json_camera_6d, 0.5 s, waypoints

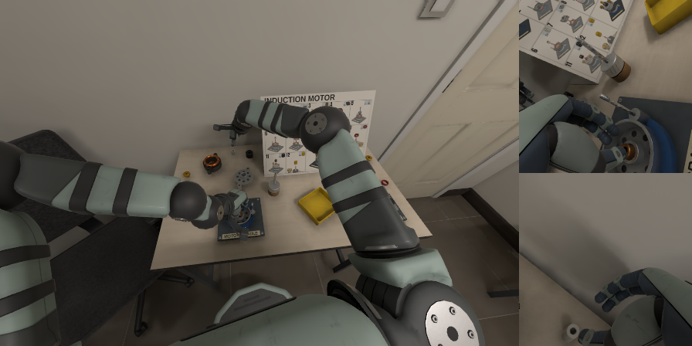R -113 -138 731, -26 63 74, -10 -77 62, 32, tips 13 17 104, 20 62 105, 5 61 105, -8 34 56. L -62 120 553, 0 60 80, -39 73 -55, 12, tips 13 -28 104, 20 -52 105, 5 -52 105, -8 -34 53. Base. Head -16 51. Camera 562, 0 -63 -78
{"right": {"position": [-0.113, -0.138, 0.731], "rotation": [-0.961, -0.084, -0.263, -0.103, -0.775, 0.624], "gripper": 0.032, "thumb": [0.013, 0.017, 0.104], "index": [0.020, 0.062, 0.105], "middle": [0.005, 0.061, 0.105], "ring": [-0.008, 0.034, 0.056]}, "left": {"position": [-0.062, 0.120, 0.553], "rotation": [0.920, 0.312, -0.235, -0.391, 0.735, -0.554], "gripper": 0.012, "thumb": [0.013, -0.028, 0.104], "index": [0.020, -0.052, 0.105], "middle": [0.005, -0.052, 0.105], "ring": [-0.008, -0.034, 0.053]}, "base": [0.000, 0.000, 0.000], "head": [-0.282, 0.885]}

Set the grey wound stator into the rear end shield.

{"right": {"position": [-0.113, -0.138, 0.729], "rotation": [-0.961, -0.083, -0.262, -0.103, -0.776, 0.622], "gripper": 0.032, "thumb": [0.013, 0.017, 0.105], "index": [0.020, 0.062, 0.105], "middle": [0.005, 0.061, 0.105], "ring": [-0.009, 0.034, 0.056]}, "left": {"position": [-0.062, 0.117, 0.546], "rotation": [0.920, 0.313, -0.235, -0.392, 0.735, -0.553], "gripper": 0.023, "thumb": [0.013, -0.021, 0.104], "index": [0.020, -0.057, 0.105], "middle": [0.005, -0.058, 0.105], "ring": [-0.008, -0.034, 0.055]}, "base": [0.000, 0.000, 0.000], "head": [-0.282, 0.885]}
